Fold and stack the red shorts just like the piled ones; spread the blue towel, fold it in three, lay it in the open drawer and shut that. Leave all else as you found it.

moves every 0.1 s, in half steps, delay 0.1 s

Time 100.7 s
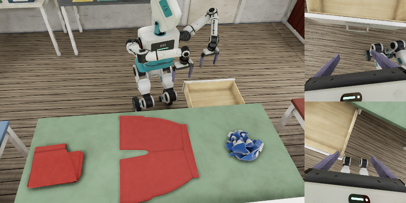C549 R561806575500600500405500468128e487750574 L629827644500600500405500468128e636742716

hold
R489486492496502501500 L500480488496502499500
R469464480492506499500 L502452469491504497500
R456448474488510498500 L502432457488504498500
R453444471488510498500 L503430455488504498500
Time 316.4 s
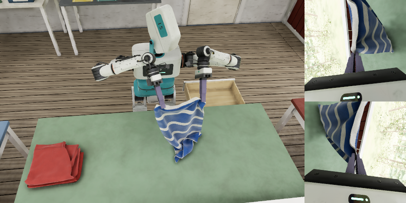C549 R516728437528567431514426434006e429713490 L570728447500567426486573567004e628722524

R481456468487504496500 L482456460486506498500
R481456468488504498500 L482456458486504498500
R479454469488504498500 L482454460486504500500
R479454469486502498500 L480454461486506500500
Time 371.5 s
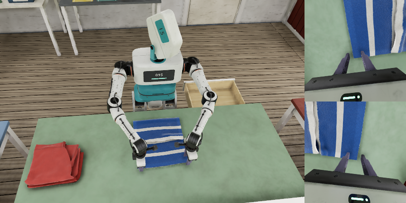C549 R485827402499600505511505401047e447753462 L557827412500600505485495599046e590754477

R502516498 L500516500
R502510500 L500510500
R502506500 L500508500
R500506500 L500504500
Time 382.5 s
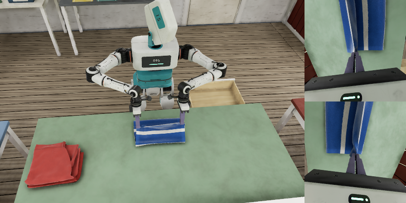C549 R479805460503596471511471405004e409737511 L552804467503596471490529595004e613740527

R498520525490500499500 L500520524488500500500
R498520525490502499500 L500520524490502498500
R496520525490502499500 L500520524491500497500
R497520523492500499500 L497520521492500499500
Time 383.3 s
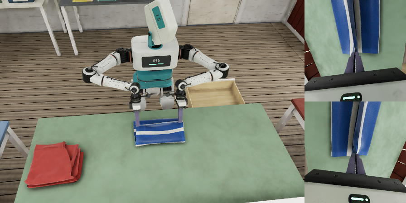C549 R478813469504591459510458410004e403742514 L551813477504591458490542590004e618745531

R496518517492500499500 L499518518494500499500
R497520519492500499500 L500518516494500499500
R498518516494500499500 L500518516494500499500
R498518514496500501500 L500518514494500499500
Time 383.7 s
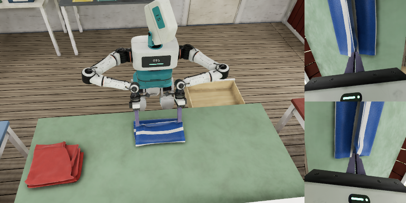C549 R478817473505588453509453412004e401744515 L550817480505588454491547588004e619747532

R498518512496500501500 L500516512
R498516512496500501500e498504500 L500516512496500499500
R498516512496502501500e502502498 L500516512496500499500
R498516512494500501500 L500518512496500499500
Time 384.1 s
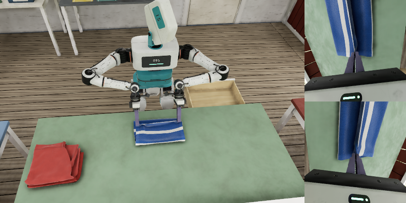C549 R477821476505587451509451414004e401746515 L550821483505587451491550586004e619750532

R498516510494500499500 L499516510496500499500
R498516510 L498516510494500499500
R498516510496500501500 L498516510
R499510508 L501508506498500500500
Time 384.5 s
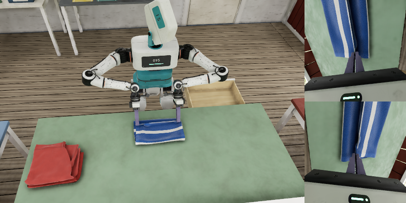C549 R477825478505585448509447415003e401749515 L550825485505585448492553585004e619752532

L502502502
hold
hold
R498500500502502500510 L500502502502500500510
R496500501504502499513 L503502504504500499512
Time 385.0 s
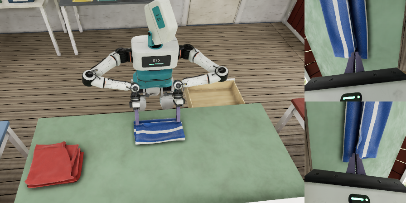C549 R477825479505585447509447416003e401749515 L550825486505585448491553585004e619753532

R496500501506502499500
R500498500504500501503 L498498502502500500513e497490496
R502498502504498501500 L498500502504500501500
R500500502506500499505 L498498500506500501505
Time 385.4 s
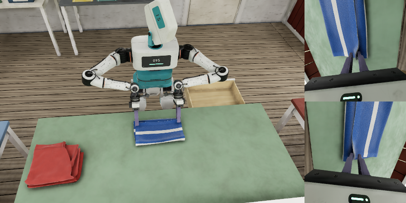C549 R477825479505587450509450414019e400749516 L550825486505586450492550586019e619751532

R500498502506500499500 L500498502506498501500
R501498506508500501506 L499498504508500501506
R501498506508500501500 L499498506508500501500
R499498506508500501506 L499498506510500501506
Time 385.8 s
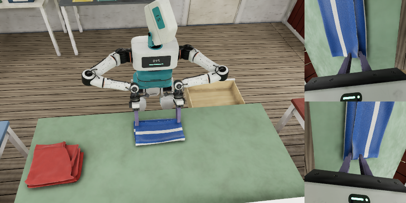C549 R477825480505589455508455411030e400748516 L550825487505589455491545589030e619750532

R499498506510500502500 L501498506512500500500
R499498506514500502510 L501498506512500500510
R499498508518500501500e504484497 L499498508516500502500
R498496512521500503511 L498496510521500503511
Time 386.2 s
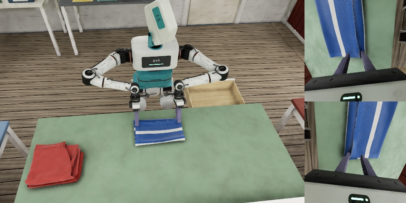C549 R476824481504593464509464407046e401745515 L550825489504593463491537592046e619749531

R498496512523500503500 L496494515523500503500
R500496512523500503511 L496496517523500503511
R500496514522500501500 L496496515523500503500
R500496516520500501500 L496496513521500503500
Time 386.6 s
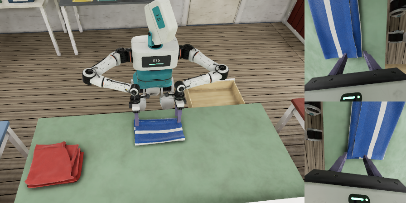C549 R476823484502598480510480402068e403744514 L549823492502598480490520597068e618748530

R501498510512500500500 L497498509512500502500
L499500504504500499500
hold
hold
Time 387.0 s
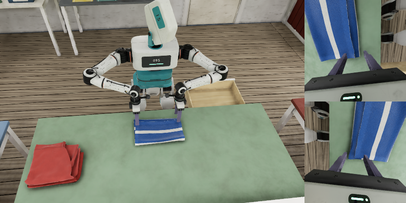C549 R476823486502599488510488401068e404744514 L549823493501599488490512599068e617748530

hold
hold
R498500498 L502500498
R498500498500500502500 L503500495
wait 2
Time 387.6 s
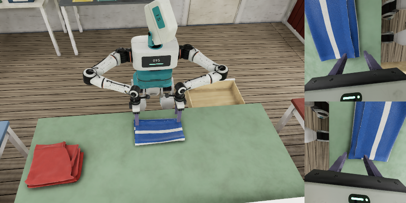C549 R476823485501599488510488401068e404744513 L549823493502599487490513599068e617748530

hold
R507508503500500500497 L494508501500502500497
R515516506500500498496 L488516500500502500496
R517520508 L484518500500502500500
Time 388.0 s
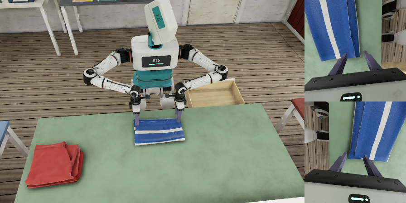C549 R477824486501599488510488401068e405745513 L548824493501599488490513599068e616749529

R515520506500502500500 L484518500
R509518505 L490518499
R504516501 L498516500
R500512500 L500512500
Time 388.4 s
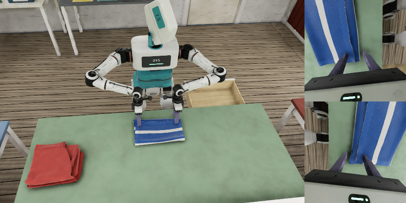C549 R480828487501599488509488401064e407747511 L546828493501599488491513599064e614751528

R500508500 L500508500
R500506500 L500506500
R500506500 L500506500
hold
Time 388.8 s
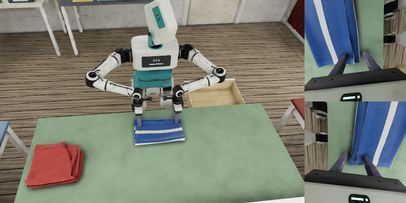C549 R480830487501599488509488401064e407747511 L546830493501599487491513599064e614751528

hold
hold
R500502500500500500496 L500502500500502500496
hold
R500502498500500500493 L500502500500500500492
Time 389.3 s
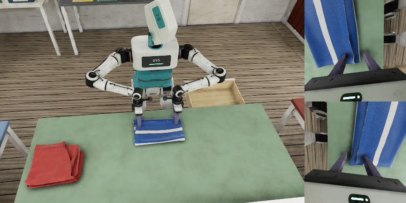C549 R480830487501599487509487401064e407747511 L546830493501599487492513599064e614752528

L502502498
R499504496500500500492 L501502496500500500488
R499504496 L501502496
R499502496498500500496 L499502496498500500496
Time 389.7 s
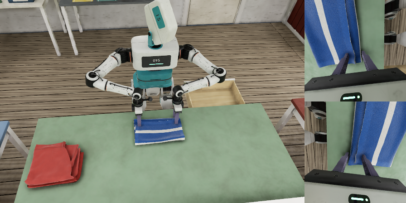C549 R480830486501599487509486401053e407747511 L546830492501599486492514599052e614752528

R499502496 L501502496
R499504496498500498496 L501502496498500500497
R499504494 L501502494
R499504496498500500496 L499502496498500500496
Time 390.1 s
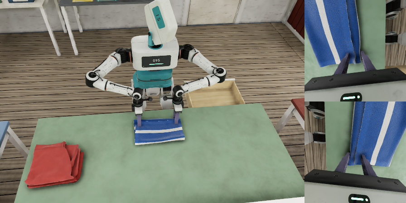C549 R480830486502599484509484402045e407747511 L546830491501599484492516598045e614752528

R501502496498500500500 L499502494
R499502496498500500496 L501502496498500500496
R499504496498500500500 L501502494496500499500
R499504496498500500496 L501502496496500499496
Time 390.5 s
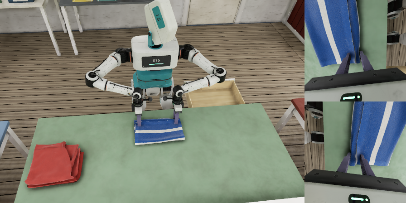C549 R480830485502598482509482402038e407747511 L546830490501598482492518598038e615752528

R499504496496500501500 L501502494
R499504496496500501496 L501502494496500501495
R499504496496500499500
R499504496496500499495 L501504496496498499497
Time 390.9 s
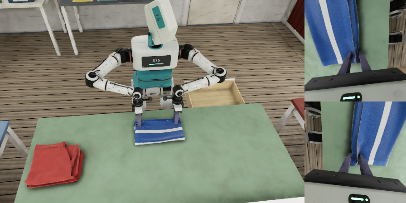C549 R480830484502598479509479403031e407748511 L546830489502598479492521597029e615752528

R499504496496500501500 L501502494494498499500
R499504496496500501496 L501502496494500499495
R499504496494500499500e498494502 L501502494494500499500
R499504496492500499495e498496500 L501502496494500499496e504496499
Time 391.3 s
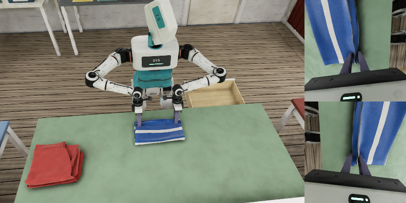C549 R480830483503597475509475404023e406747512 L546830489502597475492525596022e615752528

R499502494492500499500 L501502494492500499500e502494502
R499504496492500499494 L501504494490500499495e502496502
R499504496492500499500 L501504496490500499500
R499502494494500501490 L501500494492500499494
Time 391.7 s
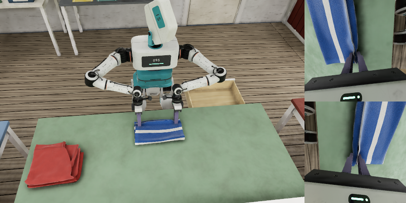C549 R480830482504595468508468406019e406748512 L546830488503595468492532594017e615751529

R499502494496500501490 L501502494
R499504496 L501502494500500500495
R497504496
hold
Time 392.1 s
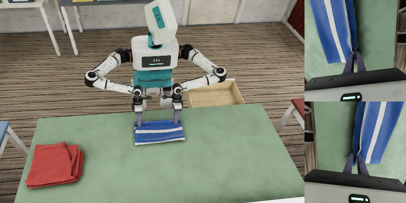C549 R481830481504594466508466406016e406748512 L546830487503594466492534594011e615751529

hold
L502502498500498500496
hold
hold
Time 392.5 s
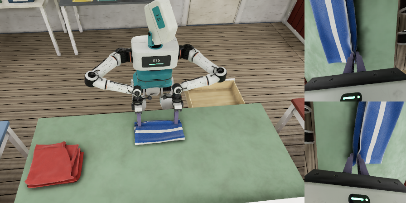C549 R481830481504594466509466406016e406748512 L546829487503594466492535594009e615751529

L502504500502500500495
L502504500502500500495
hold
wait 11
R500494498 L500496500
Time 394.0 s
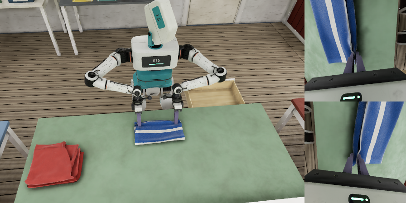C549 R481830481504594466509466406016e406748512 L546829486503594466492534594008e615751529

R500484498 L500486500500500500500
R500482498 L500482500
R500482498500502500500 L502482498
R499478494502502502500 L501478494502500500500
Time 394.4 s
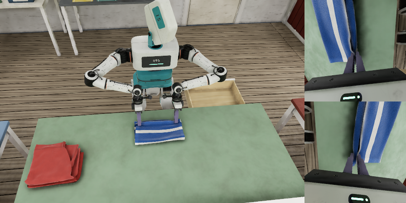C549 R481826481504594466508466406015e405746512 L546826486503594466492534594007e616749529

R499474492 L501474492
R501472492502500500500 L501472492502500500500
R501472492502500500500 L501472492502500500500
R499474492 L501472492502500500500
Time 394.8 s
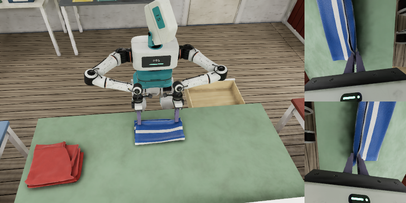C549 R481821479503595467508467406015e406744512 L546822485503594467492533594007e616747529

R499474492502500502500 L501474494504500499500
R501472492 L501474492
R501472492504500499500e502480502 L501472492502500500500
R501474492 L503474491
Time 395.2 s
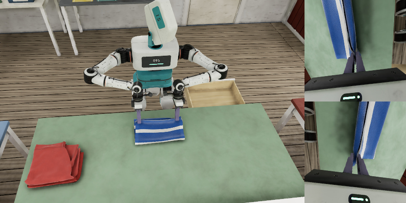C549 R481815478503595469508469405015e406740513 L546815483503595470492531595007e615744529

R499476492502500500500 L501476494502500500500
R499484496 L499484496
hold
hold
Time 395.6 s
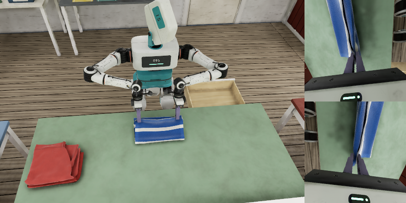C549 R481810476503596471508471405015e406738513 L546810482503596471493529595007e615742529

hold
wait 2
R501488494502500502500 L503488493502498500500
R502476486 L504476485504498501500
R502470484504500499500 L502470484
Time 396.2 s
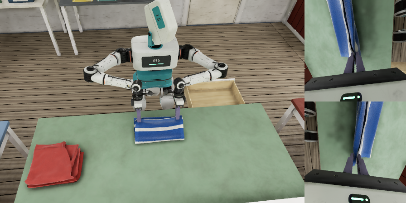C549 R481809475502596472508472404015e407737513 L547809481503596472492529595007e614741529

R502470484 L502470484502500500500
R502470484502500502500 L502470484502500500500
R502472484 L502472486502500500500
R502472484502500500500 L504472485504500499500e491482497
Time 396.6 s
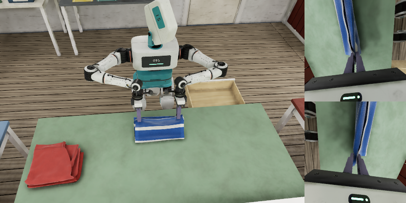C549 R481803472502596474508474404015e408735512 L547803478502596473491527596007e613739528

R502470484502500500500 L502470484e491482497
R500470484502500502500 L502472484502500500500e491486497
R502470484502500502500 L504472485502500500500e491488497
R502470484 L504468485502498500500e491486497
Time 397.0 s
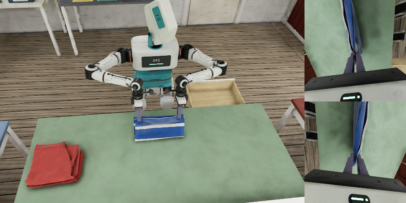C549 R481797468502597475508475403015e410733512 L548797474502597475492525597007e612736527

R500468484502500500500 L502466486502498502500e489488496
R500466484 L502466486e487484496
R502466484502498502500 L502468486504500499500
R502466484502498502500 L502468486
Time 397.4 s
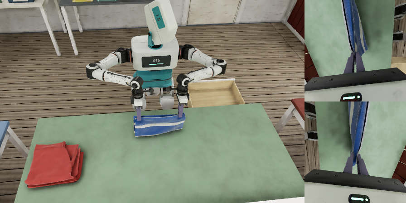C549 R482789464502597477509477403015e413729511 L548788471502597477491523597007e609732527

R502466484502500500500 L502466486502498500500
R500466484502500500500 L502464486502498500500
R502468486 L502468488
R501482492 L501482494
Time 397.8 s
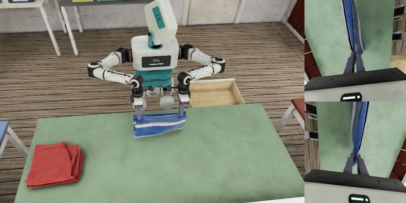C549 R482781461502598479510479403015e416727510 L548781467502598479490521597007e606729526

L502494498
hold
hold
hold
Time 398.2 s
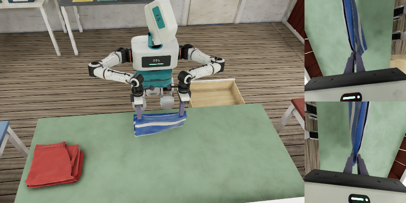C549 R482780460502598479510479403015e416727510 L549779467502598479490521597007e606729526

hold
hold
hold
hold
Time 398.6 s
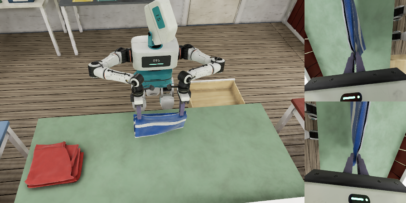C549 R482780460502598479510479403015e416727510 L549779467502598479490521597007e606729526

hold
hold
hold
hold
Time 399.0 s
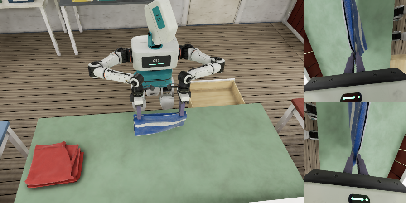C549 R482780460502598479510479403015e416727510 L549780467502598479490521597007e606729526

hold
hold
hold
hold
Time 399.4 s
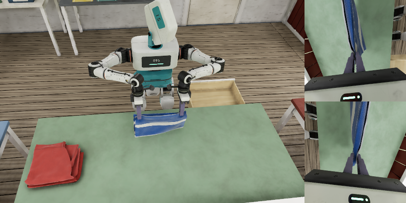C549 R482780460502598479510479403015e416727510 L549780467502598479490521597007e606729526

hold
hold
hold
hold
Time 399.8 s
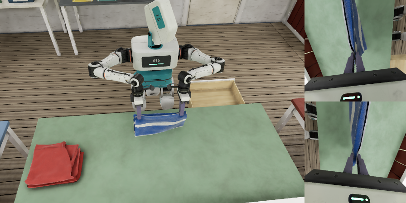C549 R482780460502598479510479403015e416727510 L549780467502598479490521597007e606729526

hold
hold
hold
hold
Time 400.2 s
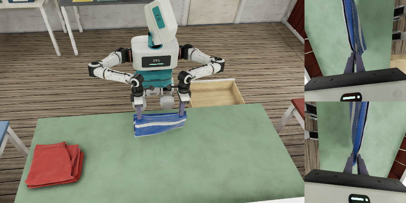C549 R482780460502598479510479403015e416727510 L549780467502598479490521597007e606729526

hold
hold
hold
hold
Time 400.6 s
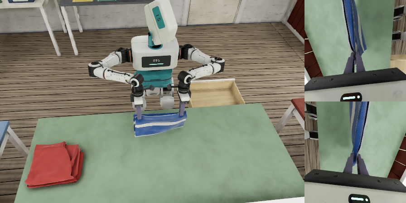C549 R482780460502598479510479403015e416727510 L549780467502598479490521597007e606729526

hold
hold
hold
hold
hold
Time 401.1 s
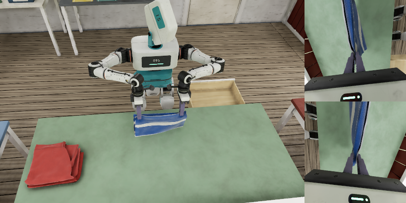C549 R482780460502598479510479403015e416727510 L549780467502598479490521597007e606729526

hold
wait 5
B495500500
B484500500
B471500500
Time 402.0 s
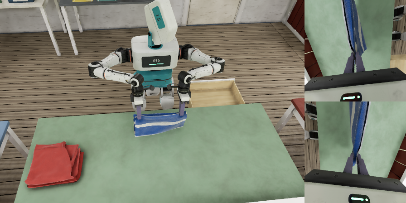C549 R482780461502598479510479403015e416727511 L549780467502598479490521597007e606729526

R499496504500500500500 B461500500
B452500500
R500498500 B445500500
B440500500
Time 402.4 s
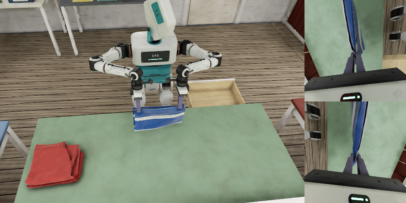C549 R480780480502598480510480403015e414727533 L547780486502598479490521597007e603729549

B437500500
B436500500
B437500500
B441500500
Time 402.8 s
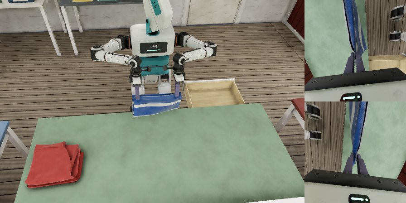C549 R478780508502598480510479403015e411727561 L544779514502598479490521597007e600729577

B447500500
B455500500
L500502498502500500500 B464500500
B474500500
